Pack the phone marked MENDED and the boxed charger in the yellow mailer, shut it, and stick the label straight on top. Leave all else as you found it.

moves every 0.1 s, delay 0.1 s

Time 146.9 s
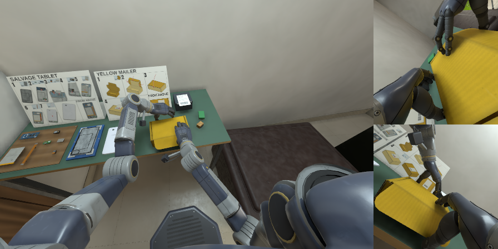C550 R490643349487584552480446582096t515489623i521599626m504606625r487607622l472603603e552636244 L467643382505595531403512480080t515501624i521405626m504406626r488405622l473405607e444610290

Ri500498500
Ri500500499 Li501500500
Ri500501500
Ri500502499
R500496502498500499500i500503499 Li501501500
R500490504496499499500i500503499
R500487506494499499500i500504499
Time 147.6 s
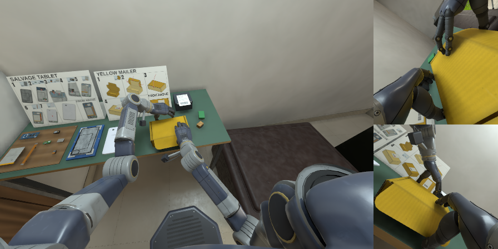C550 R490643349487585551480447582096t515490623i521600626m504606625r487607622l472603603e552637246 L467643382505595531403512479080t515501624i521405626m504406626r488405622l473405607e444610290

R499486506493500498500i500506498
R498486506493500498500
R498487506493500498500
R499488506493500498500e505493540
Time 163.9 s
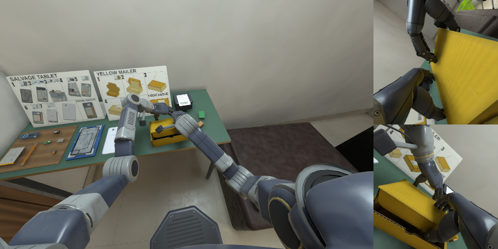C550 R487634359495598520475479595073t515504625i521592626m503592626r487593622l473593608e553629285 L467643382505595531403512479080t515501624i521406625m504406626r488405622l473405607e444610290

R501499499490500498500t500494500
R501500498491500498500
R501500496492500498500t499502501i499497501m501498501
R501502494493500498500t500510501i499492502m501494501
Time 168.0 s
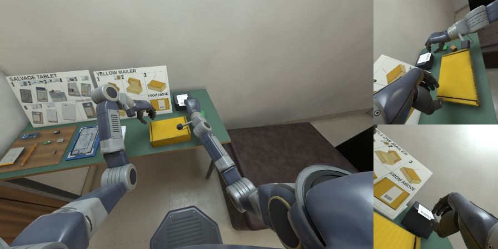C550 R501632396481563576485422561014t516535622i521562624m504565625r487568622l473570609e551633273 L451622359500600500430500429028t515475624i521431625m504431625r487430622l472428609e442616283

R498506498
hold
hold
hold
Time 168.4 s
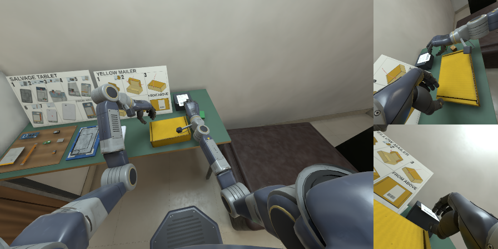C550 R500635396480560577485420558026t515526624i521567625m504568625r487568622l473570609e546634271 L451622360500600500430500429029t515475624i521431625m504431625r487430622l472428609e442616284

hold
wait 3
R498499505t500503500i500497500m500497500r500497500l500496500
R496500511t500507499m500498500
R496501515500499500500t500502500i500498500m500497500l500497500
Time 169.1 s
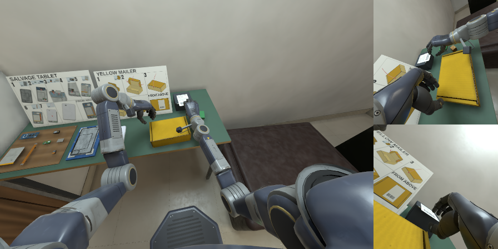C550 R500635397480560577485420558026t515527624i521567625m504567625r487567622l473570609e546634272 L451622360500600500430500429029t515475624i521431625m504431625r487430622l472428609e442616284

R496501515t501507498i500496499
R496501513t501514496i500492498m500495499e498494516
R497500511t500501500i500499500m500499500
R500499506t500504499i500498499m500498499
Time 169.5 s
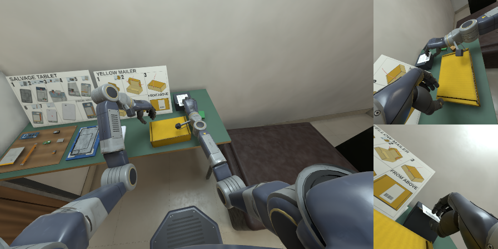C550 R498636404479560577484420558013t516535622i521561624m504564625r487565622l473567609e543632278 L451622360500600500430500429029t515475624i521431625m504431625r487430622l472428609e442616284

Rt499490503i500505501m500502500
Ri500503501m500502501
Rm500502501
Rt500501501i500498501m500497501r500495500l500496500
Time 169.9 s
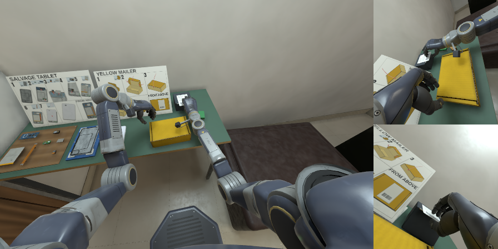C550 R498636406479560577485420558017t515532624i521563625m504564625r487565622l473567609e544631280 L451622359500600500430500429029t515475624i521431625m504431625r487430622l472428609e442616284

Rt500504500i500496500m500495500r500494500l500495500
Rt500505500i500495500m500495500r500494500l500495500
Rt500505500i500494500m500494500r500494500l500495500
Rt500504500i500495500m500495500r500494500l500495500
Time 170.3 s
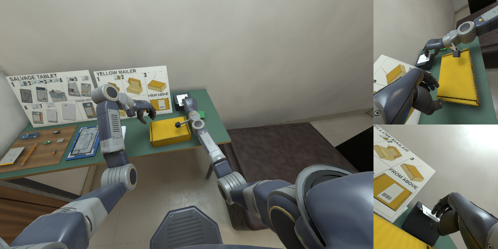C550 R498636406479560577485420558012t515534624i521560625m504560625r487559622l472562609e544631280 L451622360500600500430500429029t515475624i521431625m504431625r487430622l472428609e442616284

Rt500504500i500494500m500494500r500494500l500494500
Rt500504500i500494500m500494500r500495499l500494500
Rt500504500i500495500m500497500
Ri500499499m500500499
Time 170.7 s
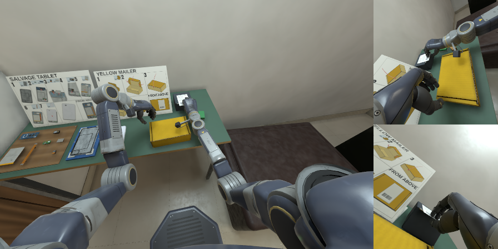C550 R498636406479560577485420558003t515536625i521554626m504554626r487553622l472556609e544631280 L451622360500600500430500429029t515475624i521431625m504431625r487430622l472428609e442616284

Rt501510497i499495498m500496498r500495500l500495500
R500499500t502517493i499491496m500494497
Rt503523490i499487495m501492496r501497499
R500499500i499489496r501496498
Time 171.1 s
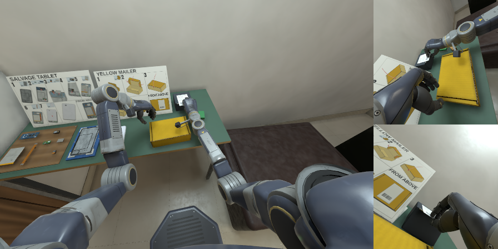C550 R498636406480560577485420558001t515537625i521552625m504553626r487550622l472550610e544631280 L451622360500600500430500429029t515475624i521431625m504431625r487430622l472428609e442616284

R500495499m501493497
R500488499
R501480499t502520492i499489495
R501471498r501495498
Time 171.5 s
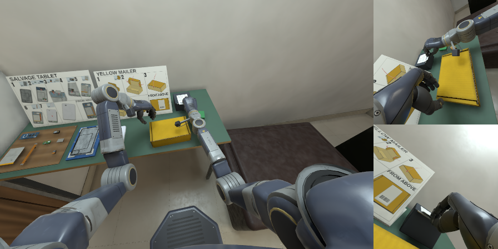C550 R498633406479560578485420558000t515540624i520551626m505551625r487550622l472549609e542631279 L451622360500600500430500429029t515475624i521431625m504431625r487430622l472428609e442616283

R500467495
R497464491500500500500t502517493i500487495r500499500
R493468482501500500500
R488480467502500500500
